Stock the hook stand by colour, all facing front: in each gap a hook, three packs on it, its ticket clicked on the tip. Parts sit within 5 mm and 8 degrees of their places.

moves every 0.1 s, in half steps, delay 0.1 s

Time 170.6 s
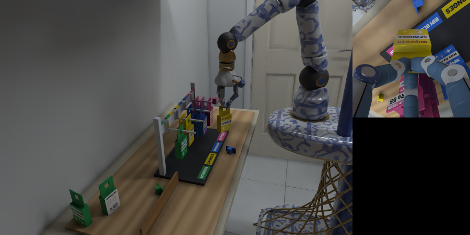C525 R541613517498600504400498493001t500493646i507503646m491505647e616514531

R430502407498434498500
R439502419498442498500
R454502440498456500500
R469502462498472500500
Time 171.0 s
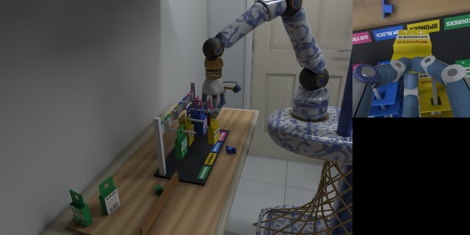C525 R527613498500600503414501449001t500493646i507503646m491505647e599521525

R484500483498486500500
R495500495
hold
hold
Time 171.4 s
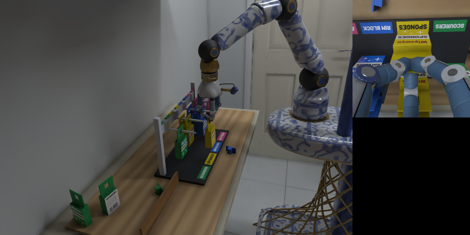C525 R524614495499600502419501441001t500493646i507503646m491505647e595523524

R484498503503500505500
R469500509506500507500t501506497m512492492
R456500514505500505500
R451500519
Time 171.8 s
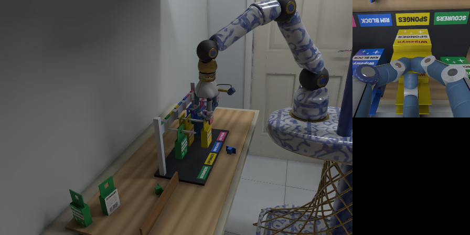C525 R520614496496600504419500441001t500493646i507503646m491505647e594524523

R457502520
R469504515t501505498i492496496m509494495
R483502508t500502499i497499498m503498498
R494500501t500499500i501500500m499500500
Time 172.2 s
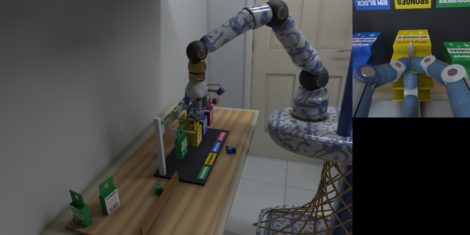C525 R512614500496600505419500441001t500492647i507503646m491505647e587528523

Rt500499500i501501500m499501500
Rt500498500i502501500m499501500
Rt500498500i502501500m499501500
Rt500495500i504503500m497502499
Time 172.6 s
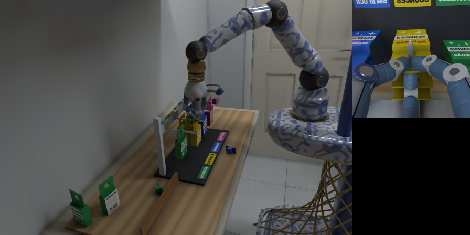C525 R511614500496600505419500441005t500490647i509504646m488506647e587529523

Rt500495500
Rm499501500
Ri502502500
Rm501500500
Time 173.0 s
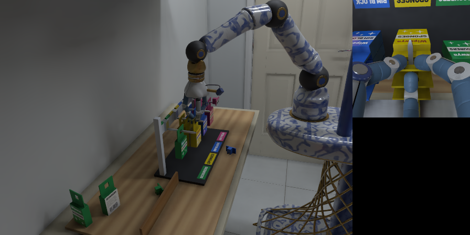C525 R511614500496600505419499441013t500485647i512506646m486508647e587529523

hold
hold
R500480500
R500458502500502500500t500497500i502502500m498501500
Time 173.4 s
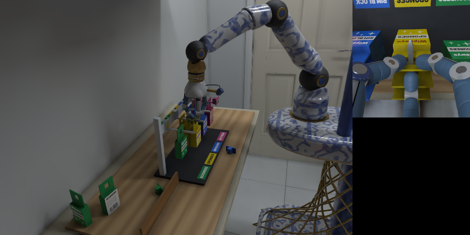C525 R511614500496600505419500441014t500485647i513507646m487508647e587529523

R507446513500506500500t500492500i507504500m493504500
R512444526500514500500t500487500i512507500m488507500
R522458553498530500500t500488500m489506500
R531476577496544501500
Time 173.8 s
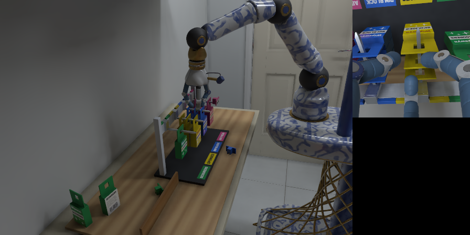C525 R513603503495600505415499448032t500475647i521512646m479512647e591526525

R542488599496554501500
R547494610496562501500i502501500
R548500614496566501500
R548504614496568499500
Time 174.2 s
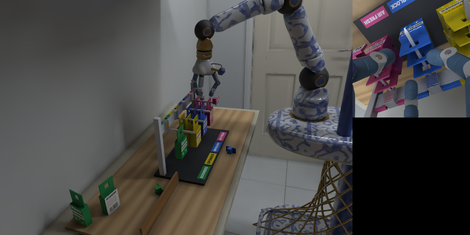C525 R522600525496600503401496488043t500470647i526515646m474515647e602519531

R546512615498570498500
R545518613498570500500
R543530611498572500500
R539540610498574500500
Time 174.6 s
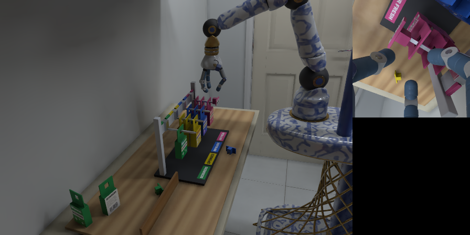C525 R533604550497600502408496540044t500470647i526515646m474515647e610516537

R532552606498576500500
R524562601498576500500
R516570599498576500500
R505576595498576500500
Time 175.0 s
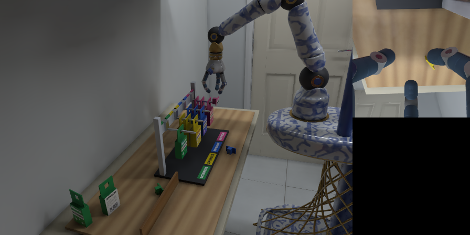C525 R539616573497600501445498583044t500470647i526515646m474515647e608517541

R493582590500576498500
R484584585500574498500e418550528
R478580577500568500500
R475572565500560500500
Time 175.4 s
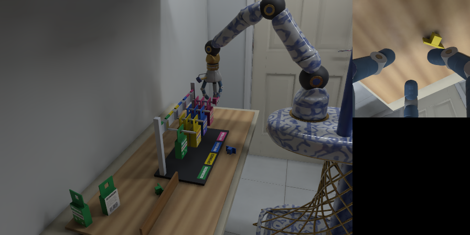C525 R538634592499600500499500600044t500470647i526515646m474515647e593525548

R478554548500546500500
R482536531500530500500
R490518512500514500500
hold
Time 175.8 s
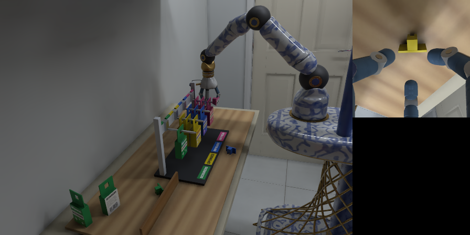C525 R534644601501600499529500596044t500470647i526515646m474515647e581535554

hold
hold
hold
R500512500500496502500
R500528500502494502500
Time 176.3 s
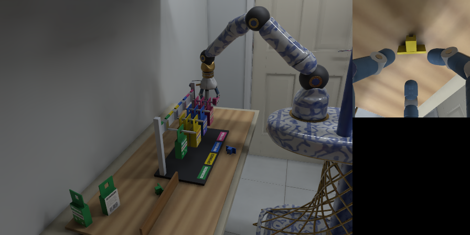C525 R534645601500600500530500596044t500470647i526515646m474515647e581536554

R500544500502494500500
R500550498500492500500t500503500i498499500m503499500
R500542500t500505500i496498500m504498500
R500530500t500505500m504498500
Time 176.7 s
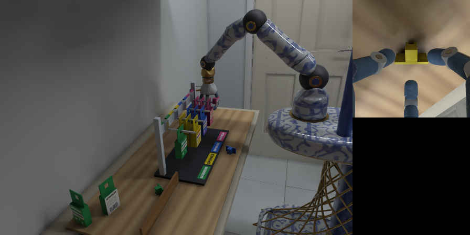C525 R534653601500600500525500597043t500470647i526515646m475515647e578539556

R500516500t500505500i496498500m504497500
Rt500505500i496498500m504497500
Rt500505500i496498500m504497500
Rt500505500i496498500m505498500
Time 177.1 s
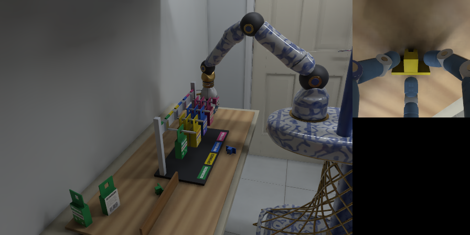C525 R534657601500600500524500597031t500477647i521512646m479512647e576541557

Rt500505500i496498500m505498500
Rt500505500i496498500m505498500
Rt500505500i496498500m505497500
R500498500t500505500i496497500m505497500
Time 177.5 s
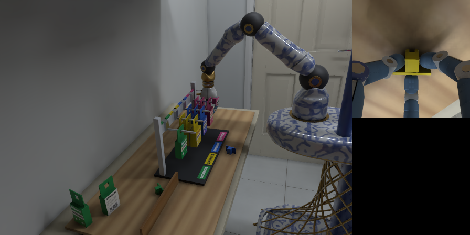C525 R534657601500600500524500597020t500483647i517510646m485509647e576541557

R500484500t500500499i501500500m505497500
R500466500m503498500
R500448500t500515493i483489490m516490490
R500438500t500527485i468481477m529483475
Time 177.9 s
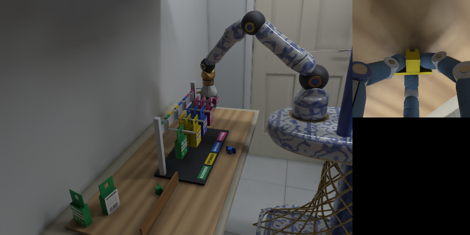C525 R534654601500600500524500597016t500484647i517510647m489507648e578539556

R500444500t500526485i468482477m529483475
R500460500i470481477m527484476
R500480500m526484477
hold
